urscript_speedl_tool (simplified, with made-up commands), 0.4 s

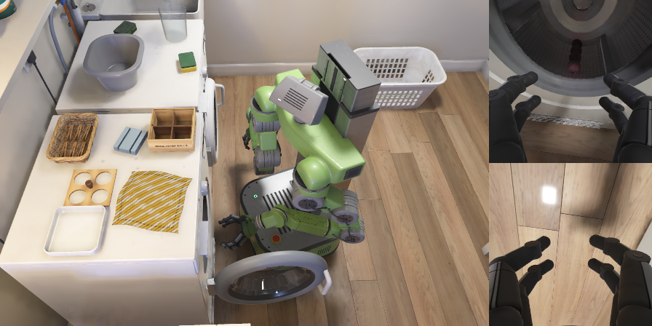R 56 1705 1442, -1 100 3, -98 0 -20, 50, tips 18 -33 146, 18 33 147, -18 33 147, -18 -33 146. L -82 1498 766, -90 42 -12, -13 0 99, 86, tips 18 51 147, 18 -51 146, -18 -51 147, -18 51 147. Base. Camera 1914, 0 79 61, 100 0 0

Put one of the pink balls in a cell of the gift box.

right: speedl(in_tool([0.000, 0.000, 0.000, 0.00, 0.00, 0.00]), a=5)
right: rq_move(153)
right: set_thumb([0.000, 0.000, 0.000])
right: set_index([0.000, 0.000, 0.000])
right: set_middle([0.000, 0.000, 0.000])
right: set_ring([0.000, 0.000, 0.000])
left: speedl(in_tool([0.027, 0.011, 0.156, -0.11, -0.18, 0.05]), a=5)
left: rq_move(82)
left: set_thumb([0.000, 0.000, 0.000])
left: set_index([0.000, 0.000, 0.000])
left: set_middle([0.000, 0.000, 0.000])
left: set_ring([0.000, 0.000, 0.000])
set_base([0.000, 0.000, 0.000])
